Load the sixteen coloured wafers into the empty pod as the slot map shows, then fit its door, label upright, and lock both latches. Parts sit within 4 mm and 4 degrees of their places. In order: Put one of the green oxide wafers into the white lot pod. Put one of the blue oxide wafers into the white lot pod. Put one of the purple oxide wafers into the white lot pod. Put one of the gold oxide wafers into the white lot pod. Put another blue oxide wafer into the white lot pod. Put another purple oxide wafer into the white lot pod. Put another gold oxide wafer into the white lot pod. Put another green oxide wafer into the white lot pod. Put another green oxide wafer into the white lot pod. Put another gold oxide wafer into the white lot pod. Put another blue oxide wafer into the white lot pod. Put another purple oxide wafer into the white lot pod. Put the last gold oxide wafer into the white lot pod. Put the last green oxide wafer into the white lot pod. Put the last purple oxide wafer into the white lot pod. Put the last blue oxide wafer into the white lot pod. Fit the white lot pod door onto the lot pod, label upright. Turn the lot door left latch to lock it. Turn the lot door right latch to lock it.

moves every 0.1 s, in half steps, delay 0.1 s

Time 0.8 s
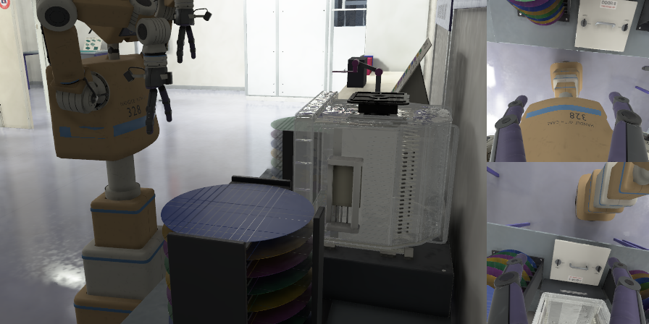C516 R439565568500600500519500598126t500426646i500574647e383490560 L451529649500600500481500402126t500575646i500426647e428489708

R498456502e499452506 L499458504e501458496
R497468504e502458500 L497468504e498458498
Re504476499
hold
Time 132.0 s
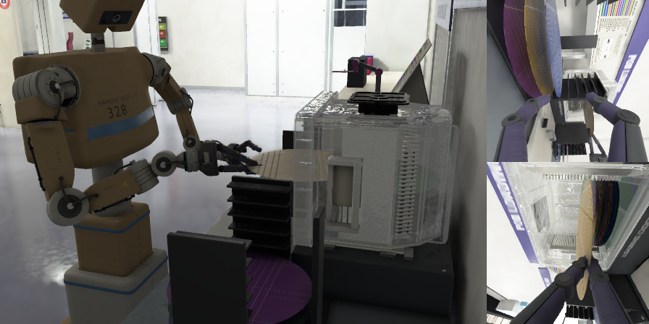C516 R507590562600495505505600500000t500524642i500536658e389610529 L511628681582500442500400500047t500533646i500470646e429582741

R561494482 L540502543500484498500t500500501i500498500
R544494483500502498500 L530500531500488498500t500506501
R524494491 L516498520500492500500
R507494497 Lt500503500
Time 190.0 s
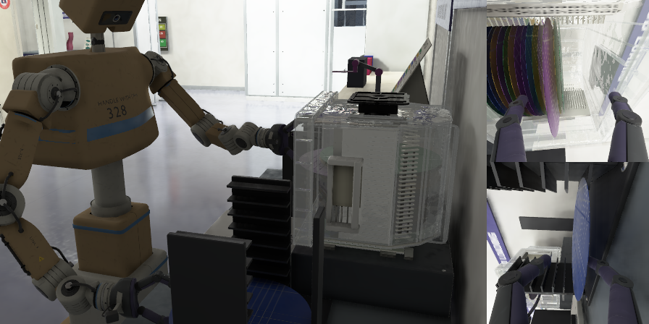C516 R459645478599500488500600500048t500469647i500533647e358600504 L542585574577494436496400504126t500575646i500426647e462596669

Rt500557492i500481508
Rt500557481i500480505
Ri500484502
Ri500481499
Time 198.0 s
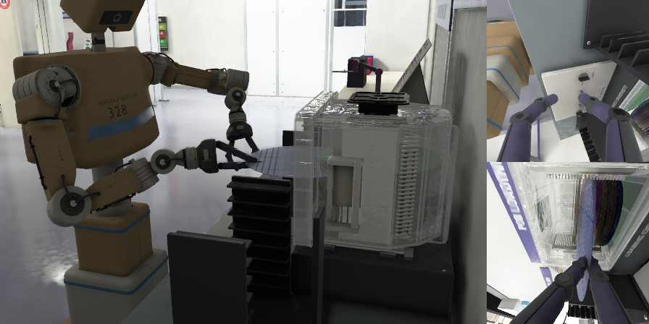C516 R504587562600493505507600500000t500524642i500535658e392608526 L494620638509587452591473469032t500525646i500476647e472562722

R551496480500502500500
R541496482
R523496488
hold
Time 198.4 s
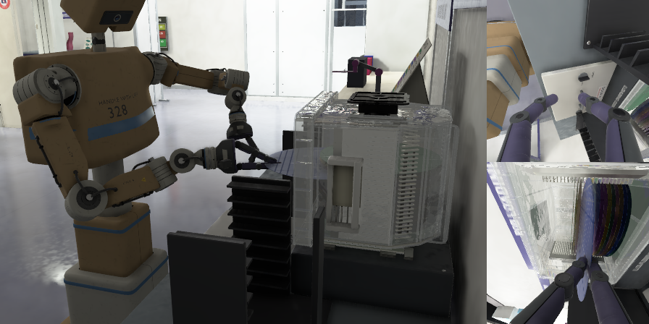C516 R515587559600494504506600500000t500524642i500535658e399605526 L494620638509587452591473469032t500525646i500476647e472562722

hold
hold
hold
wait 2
R496496497
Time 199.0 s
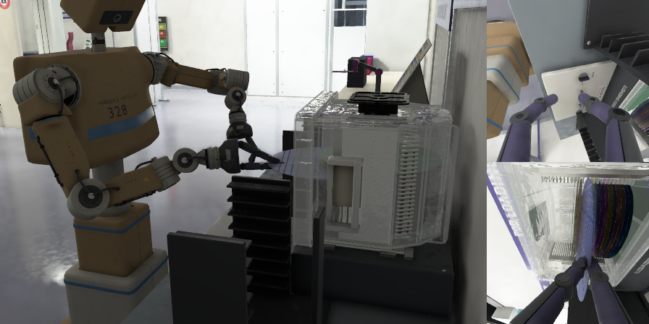C516 R515587558600494504506600500000t500524642i500535658e399605526 L494620638509587452591474469032t500525646i500476647e472562722

hold
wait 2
R500498498
R505498497
R509496494
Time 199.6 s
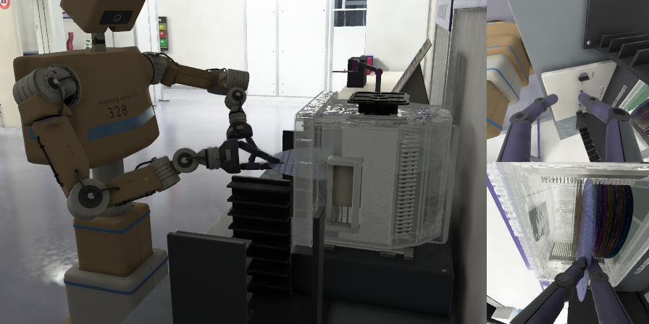C516 R516587558600494504506600500000t500524642i500535658e399605526 L494620638509587452591473469032t500525646i500476647e472562722

R516496491
R518496490
R522496490
R531496486
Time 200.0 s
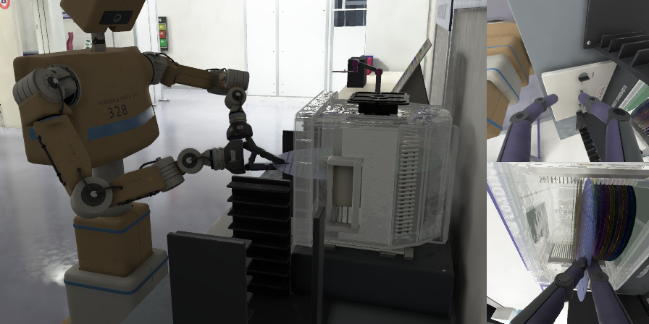C516 R520587557600494504506600500000t500524642i500535658e402603526 L494620638509587452591473469032t500525646i500476647e472562722

R542498482
R549498481
R549498481
R542496482
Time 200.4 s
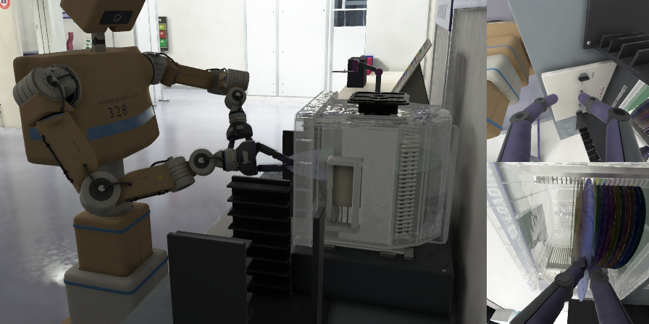C516 R531588553600494504506600500000t500524642i500535658e409599527 L494620638509587452591473469032t500525646i500476647e472562722

R531496486
R516496491
R503496496
hold
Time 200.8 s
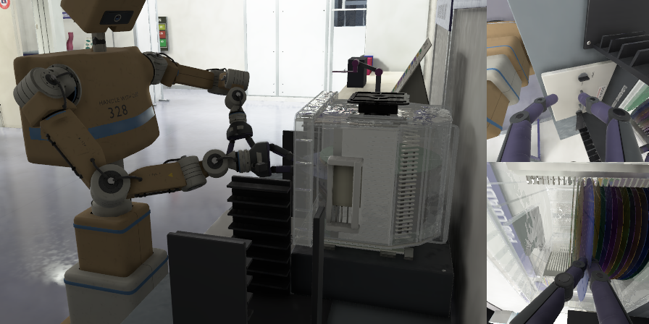C516 R535588551600494504506600500000t500524642i500535658e413597528 L494620638509587452591473469032t500525646i500476647e472562722

hold
Rt500508495i500479499
Rt500483508i500496499
Rt500450514i500516497
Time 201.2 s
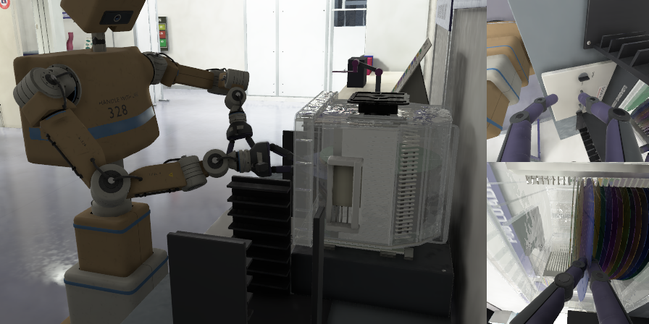C516 R535587551600494504506600500000t500523643i500536658e413597528 L494620638509587452591473469032t500525646i500476647e472562722

Rt500420508i500532493
Rt500421495i500535491
R496498499502500500500i500522493
Rt500479493i500514494
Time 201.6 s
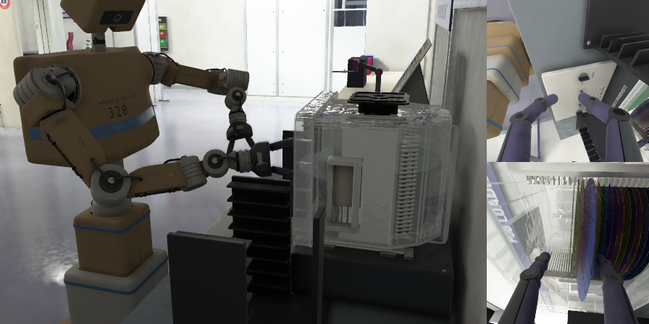C516 R535587551600493504507600500108t500439652i500563651e413597528 L494620638509587452591473469032t500525646i500476647e472562722

Rt500493497
hold
R490496508500500498500
R476492526499500496500
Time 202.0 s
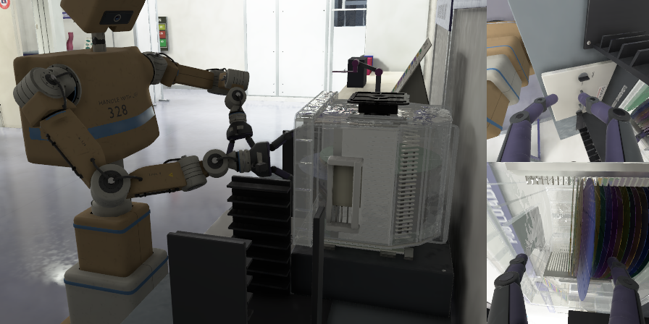C516 R535587552600493504507600501126t500426646i500573647e412598528 L494620638509587452591474469032t500525646i500476647e472562722

R460490545499500494500
R449488557500500490500
R450488555502498488500
R459484543502498488500
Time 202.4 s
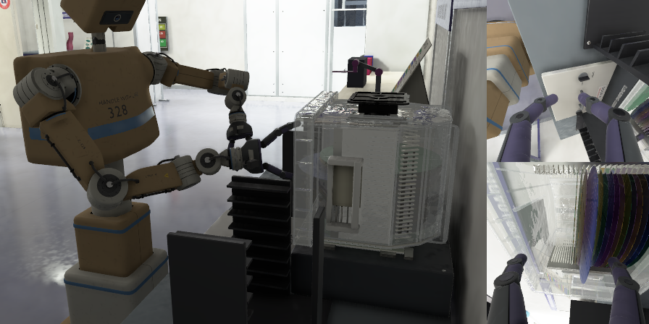C516 R527586561599489504511599500126t500426646i500574647e408602532 L494620638509587452591474469032t500525646i500476647e472562722

R472476525501498486500
R482470510499498484500
R489468502501498484500
R495470495501498486500
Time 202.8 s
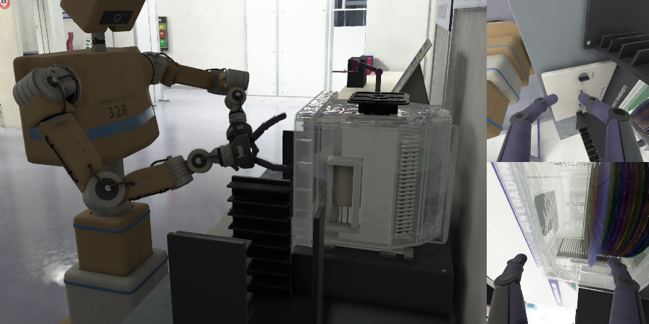C516 R522581566598479506521598501126t500426646i500574647e406603533 L494620638509587452591474469032t500525646i500476647e472562722

R510476492
R528486485501498496500
R547492481
R558498477500500498500
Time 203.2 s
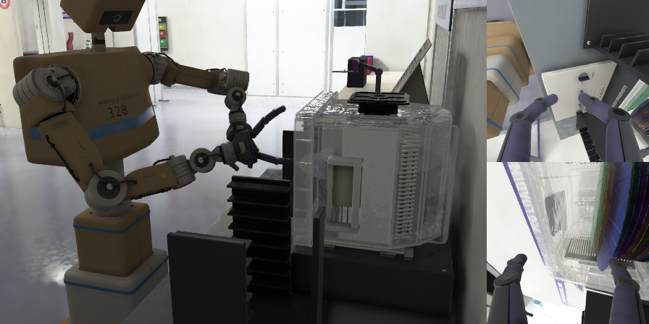C516 R526578564596474507526597502126t500426646i500574647e411600533 L494620638509587452591473469032t500525646i500476647e472562722

R553498478
R540498484
R523496488
R507496493
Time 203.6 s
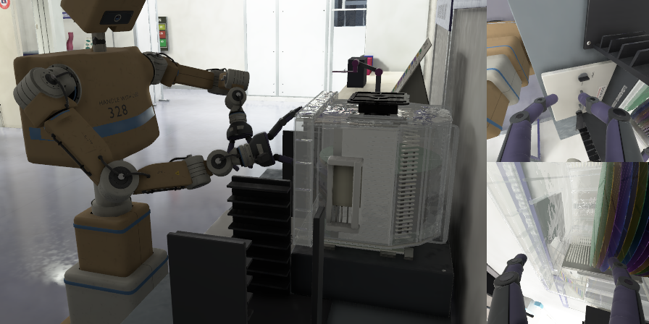C516 R537578561596473507527596502126t500426646i500574647e417596535 L494620638509587452591474469032t500525646i500476647e472562722

R498496498
Re513484484
Re523472470
Re525464468
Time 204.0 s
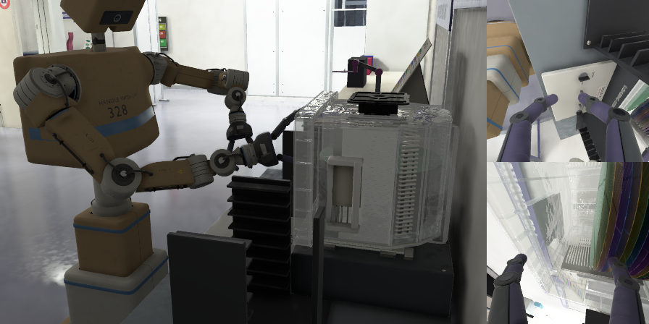C516 R538578561596474507526597502126t500426646i500574647e419593532 L494620638509587452591473469032t500525646i500476647e472562722

Re526462473
Ri500500499e527460479
Re526460483
Re525458487
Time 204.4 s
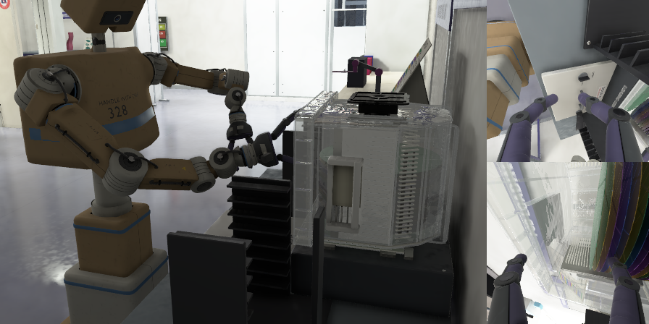C516 R538578561596474507526597502126t500426646i500573647e424586527 L494620638509587452591473469032t500525646i500476647e472562722

Ri500501500e527458489
Re526456493
Rt500504500i500494501e523458497
R487500501503500505500t500512500i500487500
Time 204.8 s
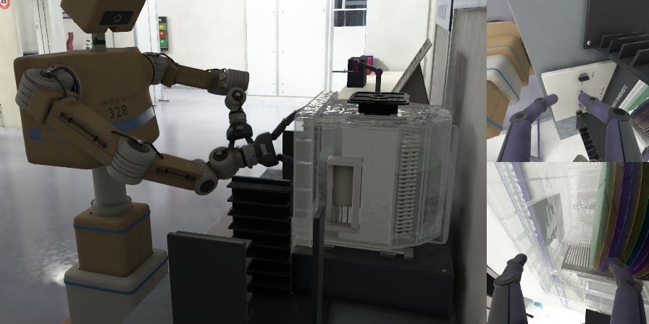C516 R538578560596474507526596502126t500426646i500574646e429577525 L494620638509587452591473469032t500525646i500476647e472562722

R476504505508500510500t500512500i500488500
R459510512515500517500t500510500i500503500e490494471
R446514515520500522500t500506500i500508500e486494467
R439520518525500526500t500505500
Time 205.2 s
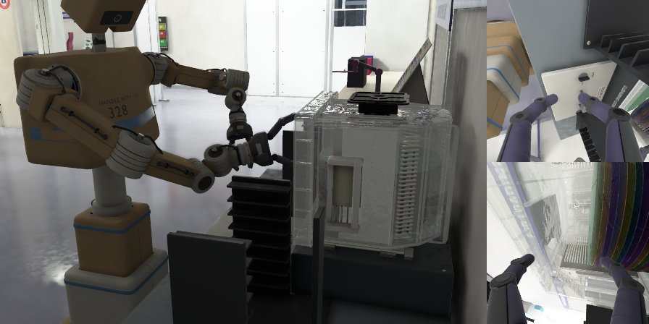C516 R532580562598482505517598509110t500440647i500567647e427575519 L494620638509587452591474469032t500525646i500476647e472562722

R441524518527502526500t500505500
R447530520529506526500t500506500
R453532519530508524500t500506500
R459536518532510523500
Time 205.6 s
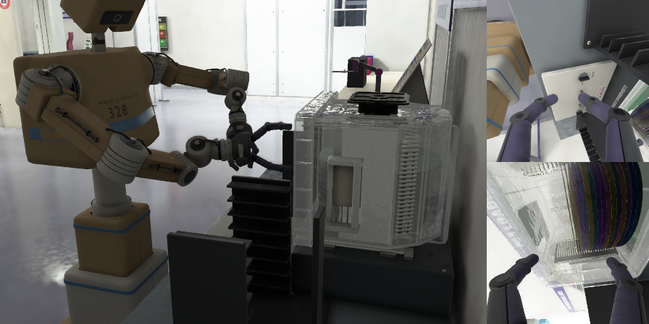C516 R521586566600500501500596529107t500447647i500571647e424578517 L494620638509587452591474469032t500525646i500476647e472562722

R464538517532512523500
R468538516532514523500t500501500
R470542516532514523500t500502500
R470542514532516521500t500500499
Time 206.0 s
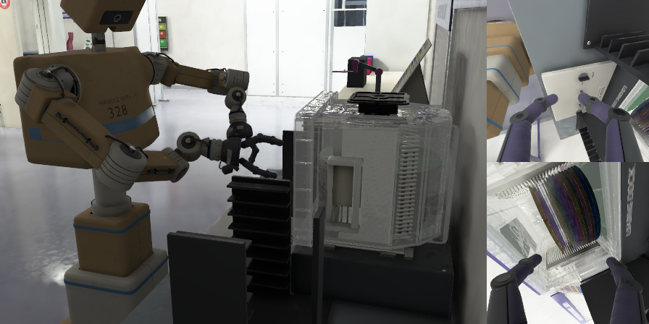C516 R515595569598517494488586550104t500450647i500571647e422584521 L494620638509587452591474469032t500525646i500476647e472562722

R470542514532516521500t500497501i500490503
R472540515530514521500t500494500i500497500
R472540515530514521500t500503500i500490499
R472540515532516521500i500492498
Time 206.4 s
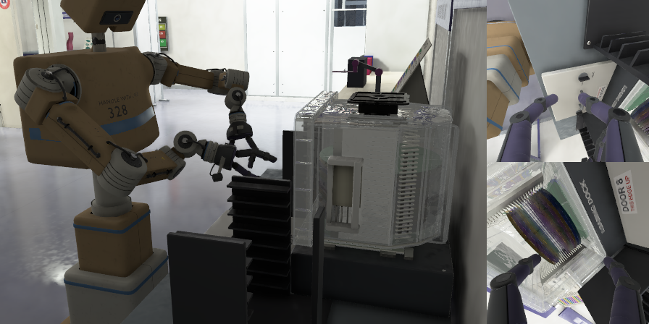C516 R509605572594533490482570569102t500447647i500565648e420590527 L494620638509587452591474469032t500525646i500476647e472562722

R470540514532516521500i500491499e487524522
R469540514530518523500t500503500i500489500e487522522
R467540512530518523500t500500499i500493500e487522526
R463538513528520522500t500504500i500482500e488520528
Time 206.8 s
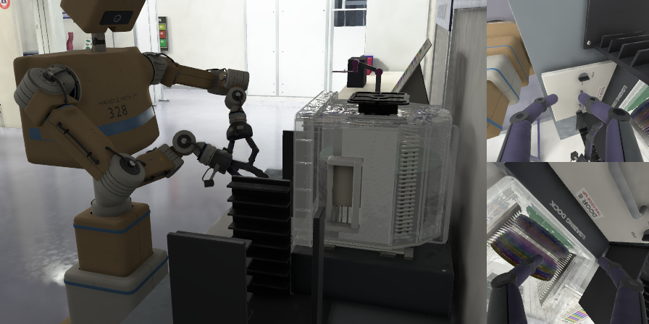C516 R504614575586550489482550585083t500453646i500553647e418594532 L494620638509587452591473469032t500525646i500476647e472562722

R457538512528522522500t500496500i500497500 L498498498
R455536511524524521500t500499500i500498500 L499502484
R453534511524526521500t500503500i500493499 L499506465
R449532508522528521500t500514499i500478497 L500514443e529504449
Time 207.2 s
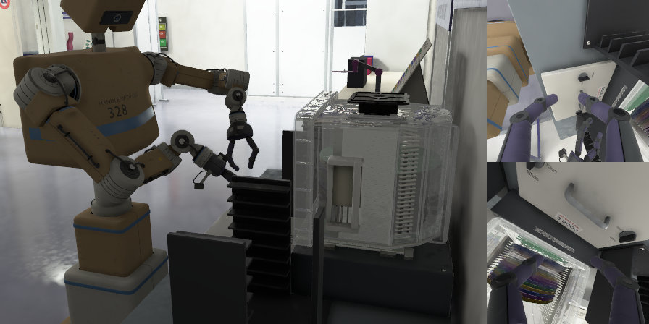C516 R496623578576564487490531595077t500452646i500546647e418595535 L494621636509587452591474469032t500525646i500476647e474563719

R447532508522528521500t500501500i500502500 L501518427500500500500e532508435
R445532507520528522500t500496500 L503520415e531516421
R445532509520530522500e500502510 L503522409500500500500e526520413
R445530509520530522500e490512508 L503524409
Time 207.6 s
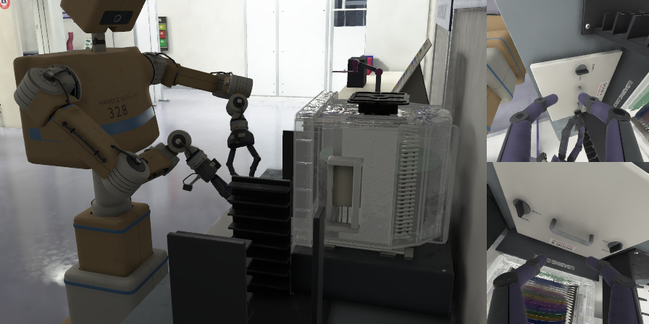C516 R485630579563576484506516599071t500455646i500543647e421593537 L495625621508587452591474468032t500525646i500476647e480565704

R443532507520528522500 L501524408
R448528506520526521500 L502522411
R452526506518524520500 L503522409
R462522504515520515500 L502522413
